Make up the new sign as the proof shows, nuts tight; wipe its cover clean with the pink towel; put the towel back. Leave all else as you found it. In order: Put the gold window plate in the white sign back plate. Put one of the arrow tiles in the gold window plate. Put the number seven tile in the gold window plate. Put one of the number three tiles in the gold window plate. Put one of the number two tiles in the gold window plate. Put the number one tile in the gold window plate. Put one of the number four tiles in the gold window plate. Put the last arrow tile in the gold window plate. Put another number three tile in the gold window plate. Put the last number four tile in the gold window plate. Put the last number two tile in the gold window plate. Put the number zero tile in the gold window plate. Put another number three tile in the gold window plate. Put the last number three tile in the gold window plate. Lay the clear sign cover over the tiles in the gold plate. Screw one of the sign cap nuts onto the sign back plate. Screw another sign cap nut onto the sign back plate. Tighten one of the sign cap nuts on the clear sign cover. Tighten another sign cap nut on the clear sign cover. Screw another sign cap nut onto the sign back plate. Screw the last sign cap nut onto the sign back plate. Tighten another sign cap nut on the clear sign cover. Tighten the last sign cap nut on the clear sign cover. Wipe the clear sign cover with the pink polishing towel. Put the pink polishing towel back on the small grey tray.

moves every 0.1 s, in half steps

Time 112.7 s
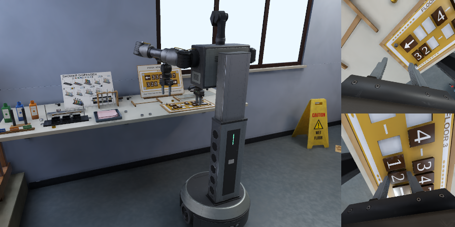C520 R558657745500600501465500594047e595557782 L489632738500600500581500442057e444538708

hold
hold
hold
R500498500
R500490500
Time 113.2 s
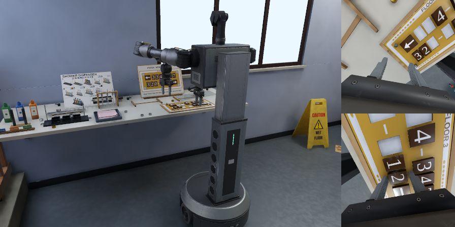C520 R558657745500600501465500594057e595557781 L489632738500600500581500441057e444538708

R502482501
R508468506500504500500
R517456514500512500506
R539450531498530499500
R561452552498546499500
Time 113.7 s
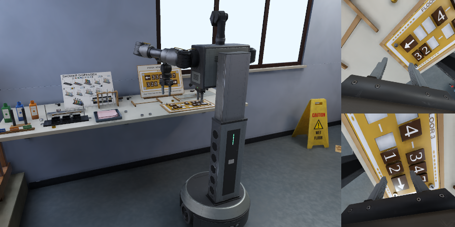C520 R562648749500600500476500597063e600551784 L489632738500600500581500442057e444538708

R587462574500564500500
R601470586500576500500
R611476592500584500500e647474531
R613480593498584499500e649472519
R613484593498584499500
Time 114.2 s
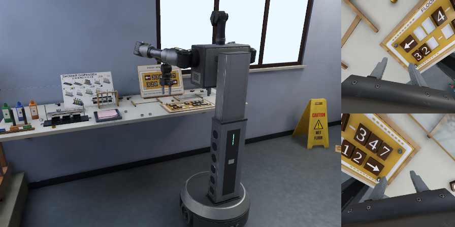C520 R587642770500600500539500592063e631544792 L489632738500600500581500441057e444538708

R610488593500586500500
R611494594501586498500
R613498596501586498500
R613504596500584500500
R611506594500586500500
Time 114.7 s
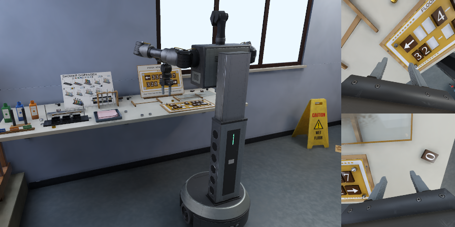C520 R613641792500600499589501545063e664543789 L489632738500600500581500442057e444538708

R607512591501582498500e584508472
R596518582501574498500e563510476
R575524563501556498500e544512484
R552528544500540500500e526516490
R528524525501522498500
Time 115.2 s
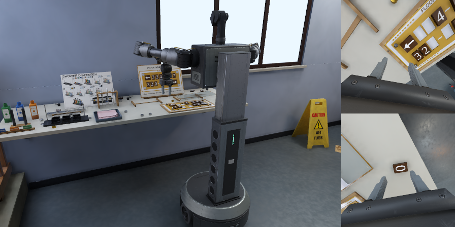C520 R632646808500600499600500497063e678546784 L489632738500600500581500442057e444538708

R511522509
hold
R498504499
R500500500500500500500
hold
hold
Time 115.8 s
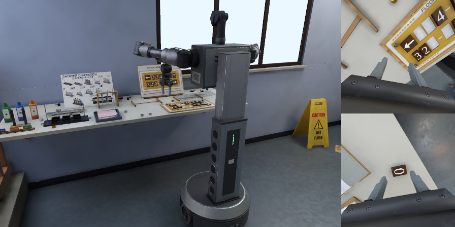C520 R632648809500600500600500495063e678548784 L489632738500600500581500441057e444538708

R501506498
R501512498
R504526498
R504534498
R504540498
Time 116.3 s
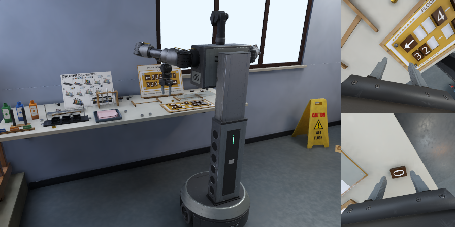C520 R633652808500600500600500495063e678550785 L489632738500600500581500441057e444538708

R501538498
R500530500502500501500
R500520500
hold
hold
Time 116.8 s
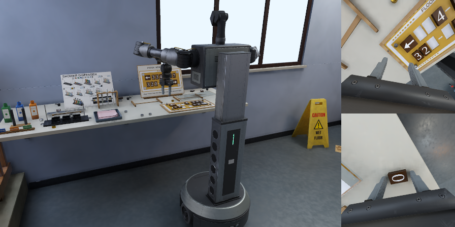C520 R633658808500600500600500495063e677554785 L489632738500600500581500442057e444538708

hold
R500500500500500500474
hold
hold
hold
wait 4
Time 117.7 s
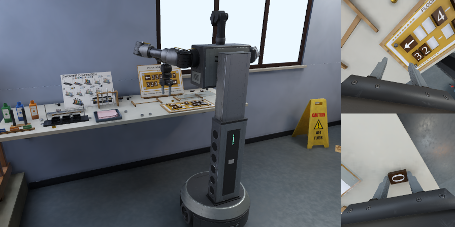C520 R633658808500600500600500495047e677554785 L489632738500600500581500442057e444538708

R500494500 L500500500500494500500
R500486500 L500500500500488500500
R500470500 L500500500500484500500
R501454498500502500500 L500500500500484500500
R500430500500504500500 L498500499500484500500
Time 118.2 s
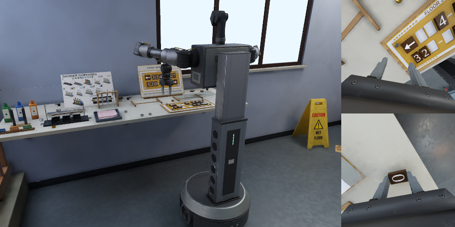C520 R633654808500600500600500495047e679551784 L489632738500600500586500449057e444538708

R500416500500506500500 L500500497500486500500
R500410500500508500500e515446491 L500500497500490500500
R501418498498510499500 L500500500
R500438500498508499500
R499458502498506499500
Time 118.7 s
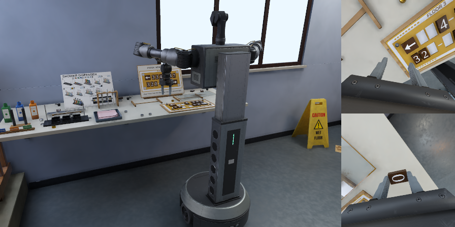C520 R633634808500600500599500488047e682541782 L489632738500600500589500455057e444538708

R500480500
hold
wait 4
L500500497
hold
hold
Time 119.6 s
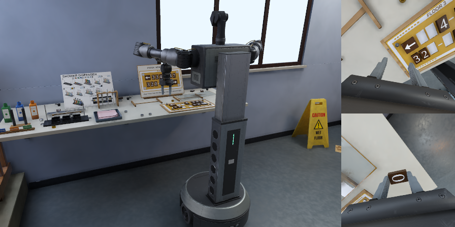C520 R633632808500600500599500487047e682539782 L489632738500600500589500455057e443538707

hold
B500500501
B500500507
B500500519
B500500533
R496498499 L497502498 B500500546
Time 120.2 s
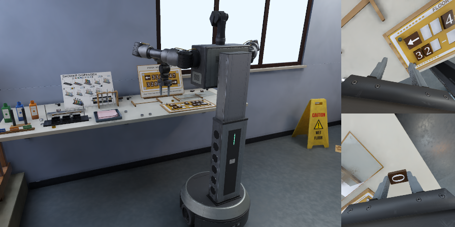C520 R624633811500600500600500494047e676540787 L485632732500600500592500461057e441538701

R493498499 L495502496 B500500558
B500500567
B500500573
B500500578
B500500580
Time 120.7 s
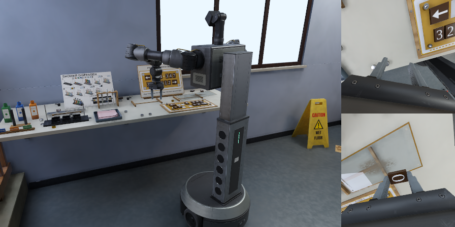C520 R588632816500600500599500516047e642539805 L470633707500600500598500482057e435539665

R498500499 B500500579
B500500577
B500500570
R503498500 B500500562
B500500552
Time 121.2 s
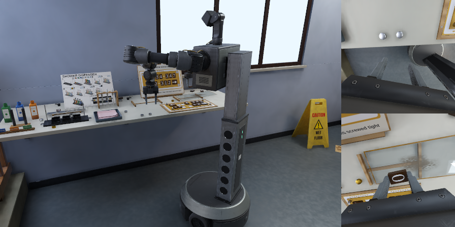C520 R544632810501600500590499543047e602540814 L461633673500600500599500510057e438539625

B500500540
R503500502 B500500527
L500498503 B500500513
R506500502499500502500
L502498504
